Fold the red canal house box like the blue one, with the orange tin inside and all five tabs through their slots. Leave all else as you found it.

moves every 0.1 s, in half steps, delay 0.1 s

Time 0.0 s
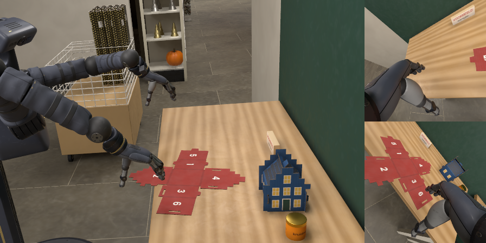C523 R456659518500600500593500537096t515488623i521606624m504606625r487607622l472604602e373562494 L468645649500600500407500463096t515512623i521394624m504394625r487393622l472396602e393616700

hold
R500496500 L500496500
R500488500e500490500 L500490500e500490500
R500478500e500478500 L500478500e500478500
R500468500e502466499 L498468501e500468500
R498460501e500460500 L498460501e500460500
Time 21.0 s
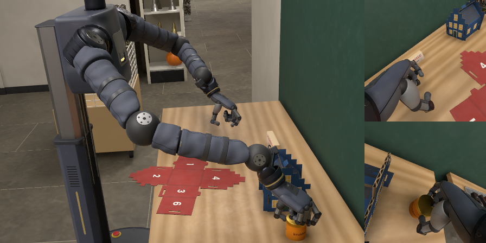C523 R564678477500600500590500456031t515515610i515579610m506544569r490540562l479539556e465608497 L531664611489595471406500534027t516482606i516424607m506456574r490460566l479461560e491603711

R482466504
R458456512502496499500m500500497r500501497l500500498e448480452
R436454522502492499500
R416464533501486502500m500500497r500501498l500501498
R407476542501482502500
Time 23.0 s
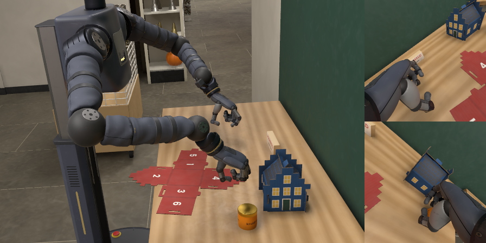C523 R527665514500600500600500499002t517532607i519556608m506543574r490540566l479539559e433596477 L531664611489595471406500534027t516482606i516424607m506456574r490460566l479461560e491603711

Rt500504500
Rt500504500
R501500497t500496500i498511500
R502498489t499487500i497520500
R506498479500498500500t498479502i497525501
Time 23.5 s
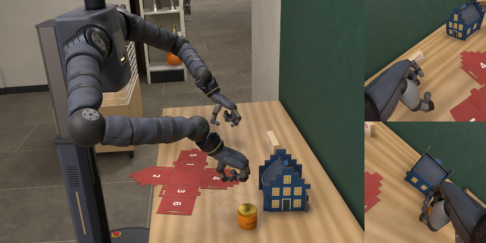C523 R527665513500600500600500499001t517534607i519557608m506543574r490540566l479539559e433596477 L531664611489595471406500534027t516482606i516424607m506456574r490460566l479461560e491603711

R507498472500496500500t497482509i497526514
R509500465500496500500t499481516i498523517
R510500461500496500500t500482514
R509498459500496500500t501487508i500506503
R511498458
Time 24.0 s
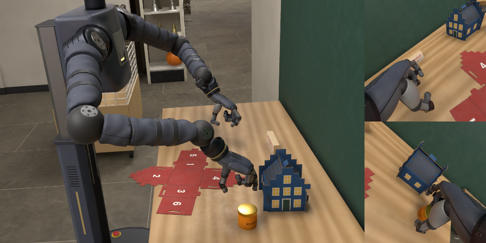C523 R530665503500600500600500503052t516501624i515593625m506543574r490540566l479539559e433593476 L531664611489595471406500534027t516482606i516424607m506456574r490460566l479461560e491603711

R510498461500496500500t500498501
R507500466t500499500
R507498470500498500500t499499499
R507498477500498500500
R506498479t499500500
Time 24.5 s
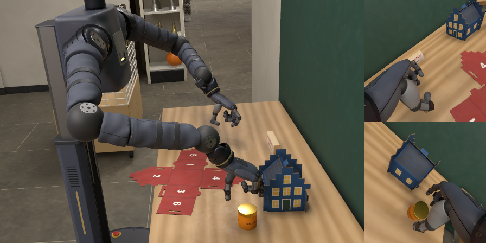C523 R532665494500600500600500505054t515499624i515594625m506543574r490540566l479539559e434592476 L531664611489595471406500534027t516482606i516424607m506456574r490460566l479461560e491603711

R505500484500498500500
R502500489
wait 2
R500500500
hold
R500508500t500504500i500493496
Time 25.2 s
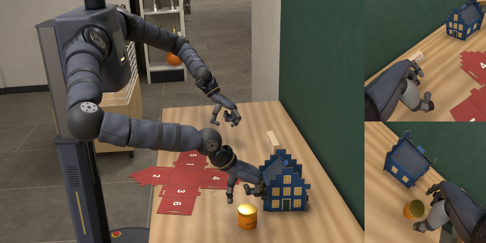C523 R533665492500600500600500506054t515499624i515594625m506543574r490540566l479539559e434591476 L531664611489595471406500534027t516482606i516424607m506456574r490460566l479461560e491603711

R501528502t500504499
R501544502t500504498i500493492
R503550501t500505494i500496492
R502546499t500505493i500496492
R500538500t500504494i501496493
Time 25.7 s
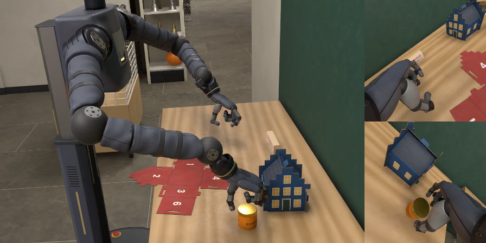C523 R533674492500600500600500506042t515506621i515583616m506543574r490540566l479539559e436597478 L531664611489595471406500534027t516482606i516424607m506456574r490460566l479461560e491603711

R500524500t500505491i501495493
R498512501t500505491i501495495
Rt501505493i501495498
Rt500502501i500498500
Rt500509503i501491499m500500498r500500498l500500498
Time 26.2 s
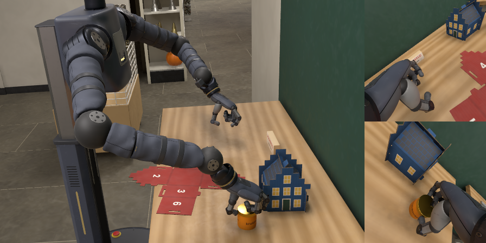C523 R533679492500600500600500506033t515513610i516578608m506543574r490540566l479539559e437599479 L531664611489595471406500534027t516482606i516424607m506456574r490460566l479461560e491603711

Rt500517501i502484496m500500497r500500497l501500497
Rt502522497i503483494m500500497r500500497
Rt502522495i503482492m500500497r500500497l501501497
Rt502522491m500500497r500500497
Ri503482493m500500497r500500497l500500498
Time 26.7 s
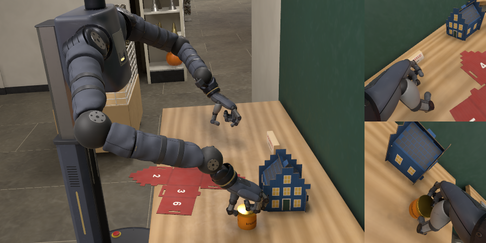C523 R533679492500600500600500506031t515513613i516576608m506543570r490540562l479540556e437599479 L531664611489595471406500534027t516482606i516424607m506456574r490460566l479461560e491603711

Rm500500497r500500497l500500498
R498492501t501520495m500500497l500500498
R495474504m500500497r500501497l500501498
R487456513499498498500
R477448537500492500500m500501497l500501498
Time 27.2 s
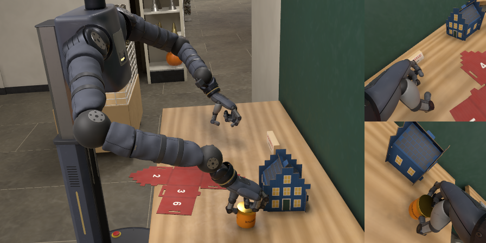C523 R533675493500600500600500506031t515514610i516576607m506544566r490541558l479541553e435596477 L531664611489595471406500534027t516482606i516424607m506456574r490460566l479461560e491603711

R467454564500486500500
R466468587500482500500r500501499l500501499
R469484601500480500500
R477494607501480502500
R487498610501480502500r500501499e521524512
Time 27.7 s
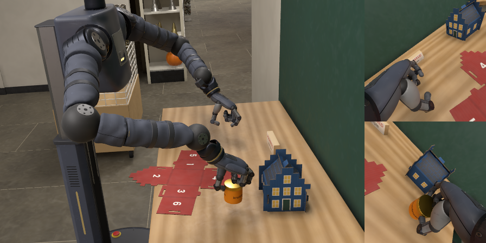C523 R525667510501600500598499519032t515514610i516576607m506545563r490542557l478542551e431593476 L531664611489595471406500534027t516482606i516424607m506456574r490460566l479461560e491603711

R498498611500480500500
R508498609500480500500
R514500609500482500500
R516500611502482499500
R516502611502482499500
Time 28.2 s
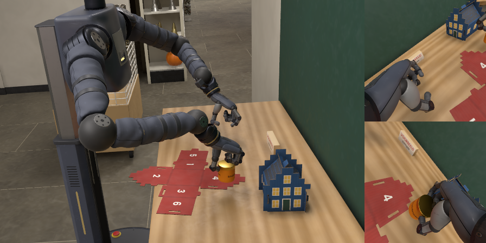C523 R525666540500600500593500536032t515514610i516576607m506545563r490542556l478542551e440603482 L531664611489595471406500534027t516482606i516424607m506456574r490460566l479461560e491603711

R516500609500482500500
R515500607500484500500
R515500600500484500500e558532552
R512500591500486500500t503520496r499501500e553524550
R513498576500488500500
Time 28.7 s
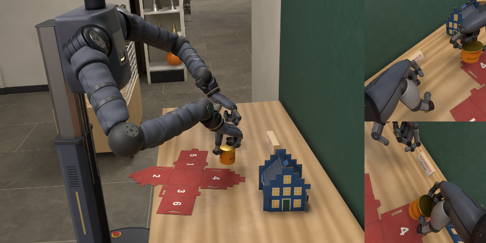C523 R528667569500600500586500551032t515514610i516576607m506545563r490542556l478542551e455615496 L531664611489595471406500534027t516482606i516424607m506456574r490460566l479461560e491603711

R510498560500490500500
R505500540500494500500
R502500518
R499500504
hold
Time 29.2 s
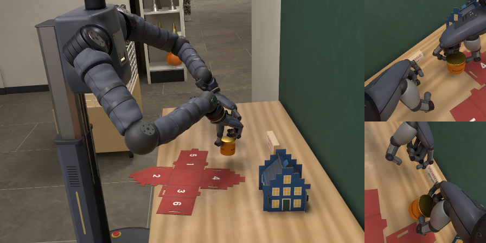C523 R531667583500600500582500557032t516514610i516576607m506545563r490543556l478542551e462618504 L531664611489595471406500534027t516482606i516424607m506456574r490460566l479461560e491603711

hold
R500498500 B498500498
B488500491
B472501479
R493496498 B457501467
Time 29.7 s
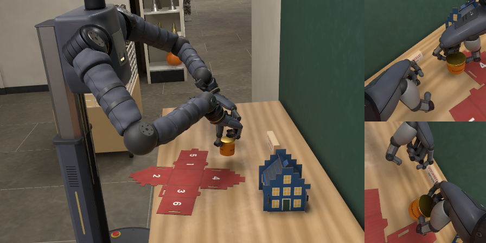C523 R529667582500600500583500556032t516514610i516576607m506545563r490543556l478542551e459618504 L530664611488595471406499535027t516482606i516424607m506456574r490460566l479461560e490603710

L486492496 B449502461
B445502459
B448502461
B456501468
Ri503482492 B469501477
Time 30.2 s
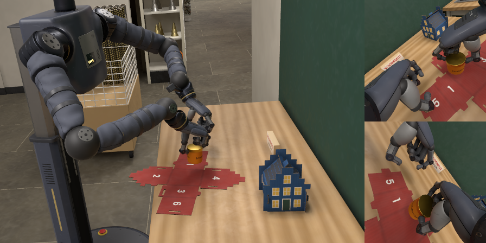C523 R494667569500600500590500543032t516514610i516576607m506545563r490543556l478542551e411618503 L498663597485595473413500549027t516482606i516424607m506456574r490460566l479461560e475603702

R506502500 L507504502 B485500489
hold
R506502500
hold
hold
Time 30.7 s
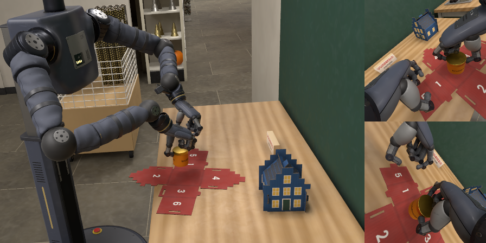C523 R488667567500600500592500540032t516513610i517576607m506545563r490543556l478542551e406618504 L493664596484595474414500551027t516482606i516424607m506456574r490460566l479461560e473603701

hold
hold
hold
hold
hold
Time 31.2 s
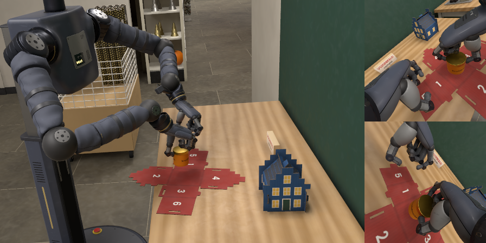C523 R488667568500600500592500540032t516513610i517576607m506545563r490543556l478542551e406618504 L493664596484595474414500551027t516482606i516424607m506456574r490460566l479461560e473603701

R498514501 L498506501
R496532499 L496516501
R496542499 L496534501
R500542500 L497546499
R500534500 L497544499
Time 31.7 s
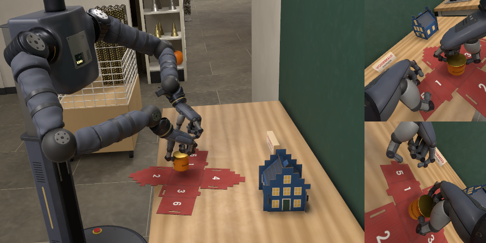C523 R487672568500600500592500540032t516513610i517576607m506545563r490543556l478542551e405620505 L493667596484595474414500551027t516482606i516424607m506456574r490460566l479461560e472605701

R498524501 L498534501
R498512501 L500520500
L498506501
hold
hold
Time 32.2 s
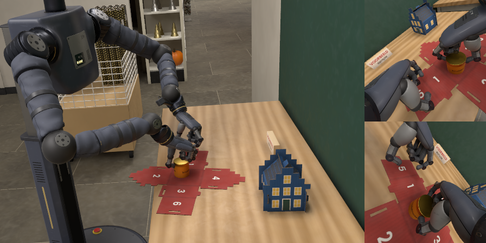C523 R487678568500600500592500540032t516513610i517576607m506545563r490543556l478542551e404622506 L493675596484595474414500551027t516482606i516424607m506456574r490460566l479461560e470609699

Rt501516498i502486495 L500500500
Rt500505500i500495499
Rt500499501i500501500
Rt499499502i500502500
Rt499498505i500503503
Rt500497507i499503505
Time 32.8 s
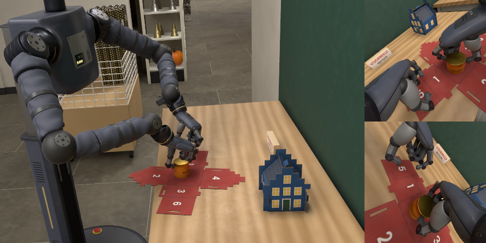C523 R487678568500600500592500540035t516511612i516578607m506545563r490543556l478542551e404622506 L493675596484595474414500551027t516482606i516424607m506456574r490460566l479461560e470609699

Rt501495509i500505511m500499505r500498503l501498502
Rt500497505m500500506r500499503l500499503
Rt499500500i500504506m500500506r500498507l501498506
Rt498501498m500500506r500500504l500499504
Rt499501498m500499505r500500503 L499500498
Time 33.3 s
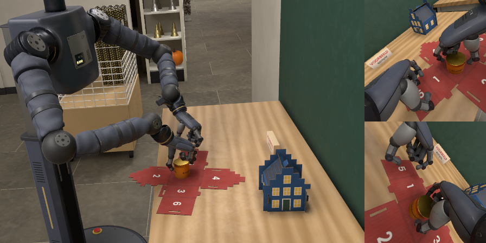C523 R487678568500600500592500540043t515507621i516584619m506544569r490541560l478540554e404622506 L493675596484595474414500551027t516482606i516424607m506456574r490460566l479461560e470609699

R500498500t500500499r500500502l500500502 L497504484
R500492500m500500502 L494510470
R499474498505504496500r500500502 L491516461
R493460498509510490500r500500502l501500501 L493518460e504516463
R465464501515518482500l501500501 L492520471
